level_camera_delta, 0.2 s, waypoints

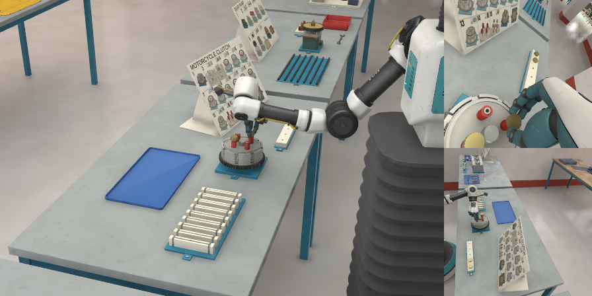R 107 926 1878, -1 100 1, 39 0 92, 17, tips 13 30 124, 23 61 125, 6 62 125, -10 43 56, -22 42 51. Base. Camera 1054, 0 47 88, 100 -1 0

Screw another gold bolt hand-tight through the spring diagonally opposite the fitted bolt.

R500499500499504499485t504520493i498491497m500491496r500501499l501499500 B500500500
